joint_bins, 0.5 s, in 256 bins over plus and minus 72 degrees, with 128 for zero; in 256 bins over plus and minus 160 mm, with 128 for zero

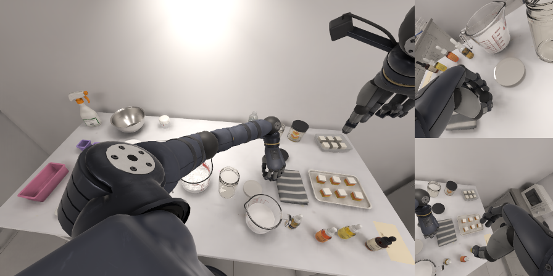R joints 116 6 -88 89 -101 90 -97, 519 83 1338, 0 0 -100, 100 0 0, 50, tips 15 14 125, 24 79 126, 6 79 125, -10 40 66, -21 39 59. L joints 49 24 -42 50 81 -95 -107, 549 216 926, -1 0 -100, 48 88 0, 20, tips 16 -29 124, 21 -63 125, 3 -65 125, -12 -58 122, -28 -60 109. Torso joints 859. Camera 100 63 1571, 43 54 -72, 79 -62 0

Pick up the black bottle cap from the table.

128 128 128 128 128 128 128 133 128 128 128 128 128 128 128 128 128 128 128 128 128 128 128 129 123 126 116 125 132 119 14 128 128 128 128 129 127 128 129 127 128 128 128 128 128 128 128
